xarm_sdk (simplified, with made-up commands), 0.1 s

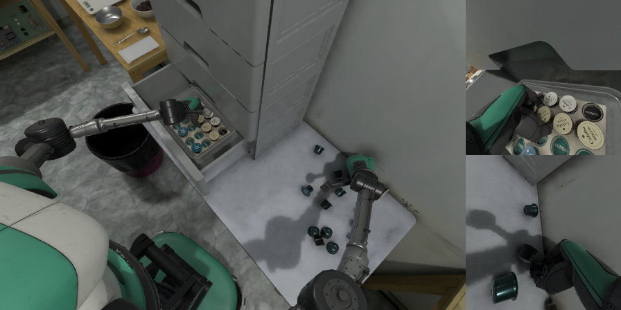R 725 -332 20, 22 -32 -92, 82 58 0, 13, tips 15 28 125, 15 67 126, 7 44 74, -10 40 66, -21 39 60. L 573 225 55, 7 -12 -99, -86 -52 0, 18, tips 15 -25 124, 15 -70 125, 7 -45 63, -10 -43 56, -22 -41 51. Base. Camera 235 -205 850, 33 28 -90, 60 -80 -3
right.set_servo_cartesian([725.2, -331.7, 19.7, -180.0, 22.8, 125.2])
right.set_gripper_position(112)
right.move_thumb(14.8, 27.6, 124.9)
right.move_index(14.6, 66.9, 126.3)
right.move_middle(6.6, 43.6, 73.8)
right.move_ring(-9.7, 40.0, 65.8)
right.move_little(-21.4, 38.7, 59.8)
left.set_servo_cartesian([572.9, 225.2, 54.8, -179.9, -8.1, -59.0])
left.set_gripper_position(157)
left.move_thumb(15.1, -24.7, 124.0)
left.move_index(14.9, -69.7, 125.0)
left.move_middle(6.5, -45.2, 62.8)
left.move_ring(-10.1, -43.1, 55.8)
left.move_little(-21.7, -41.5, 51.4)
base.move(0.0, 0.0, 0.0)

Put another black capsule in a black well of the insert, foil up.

right.set_servo_cartesian([725.5, -331.7, 24.2, -180.0, 22.8, 125.2])
right.set_gripper_position(0)
right.move_thumb(15.8, 32.6, 122.9)
right.move_index(16.6, 56.9, 123.3)
right.move_middle(6.6, 43.6, 71.8)
right.move_ring(-9.7, 41.0, 63.8)
right.move_little(-21.4, 39.7, 57.8)
left.set_servo_cartesian([573.1, 225.3, 55.0, -180.0, -8.2, -58.9])
left.set_gripper_position(232)
left.move_thumb(15.1, -17.7, 124.0)
left.move_index(14.9, -74.9, 125.0)
left.move_middle(6.5, -44.2, 67.8)
left.move_ring(-10.1, -42.1, 57.8)
left.move_little(-21.7, -40.5, 55.4)
base.move(0.2, 0.2, 0.0)
